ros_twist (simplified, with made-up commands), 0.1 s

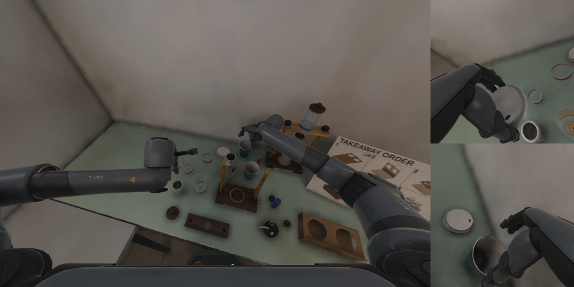R 675 -181 930, 0 0 -100, 88 48 0, 96, tips 17 -9 123, 29 103 125, 6 103 125, -13 40 67. L 459 166 1041, 0 0 -100, -93 -36 0, 78, tips 15 1 123, 28 -94 124, 6 -94 124, -14 -43 56. Base. Head 0 49. Camera 128 0 1527, 66 0 -75, 0 -100 0

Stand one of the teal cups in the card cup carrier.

right_twist: {linear: {x: -0.001, y: -0.004, z: -0.100}, angular: {x: 0.00, y: 0.00, z: 0.00}}
right_gripper: {position: 0.095}
right_thumb: {thumb_x: 0.000, thumb_y: 0.000, thumb_z: 0.000}
right_index: {index_x: 0.000, index_y: 0.000, index_z: 0.000}
right_middle: {middle_x: 0.000, middle_y: 0.000, middle_z: 0.000}
right_ring: {ring_x: 0.000, ring_y: 0.000, ring_z: 0.000}
left_twist: {linear: {x: 0.000, y: 0.000, z: 0.000}, angular: {x: 0.00, y: 0.00, z: 0.00}}
left_gripper: {position: 0.063}
left_thumb: {thumb_x: 0.000, thumb_y: 0.000, thumb_z: 0.000}
left_index: {index_x: 0.000, index_y: 0.000, index_z: 0.000}
left_middle: {middle_x: 0.000, middle_y: 0.000, middle_z: 0.000}
left_ring: {ring_x: 0.000, ring_y: 0.000, ring_z: 0.000}
cmd_vel: {linear: {x: 0.000, y: 0.000}, angular: {z: 0.00}}
head: {pan: 0.00, tilt: 0.00}
